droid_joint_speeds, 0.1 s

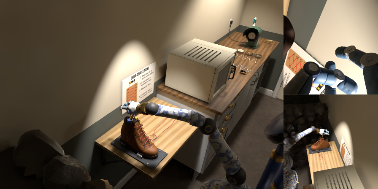R joints 10 36 38 55 115 -44 -130, 807 30 1089, 87 -19 -45, 44 -10 89, 26, tips 0 28 102, 15 8 147, -15 8 147. Torso joints 329. Base. Camera 121 1125 2038, 38 -75 -54, -87 -48 5

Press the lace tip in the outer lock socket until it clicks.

[0.01, 0.01, -0.03, 0.06, -0.05, 0.06, 0.08, 0.82, 0.000, 0.000, 0.000, 0.000, 0.000, 0.000, 0.000, 0.000, 0.000, 0.000, 0.000, 0.000, 0.00]
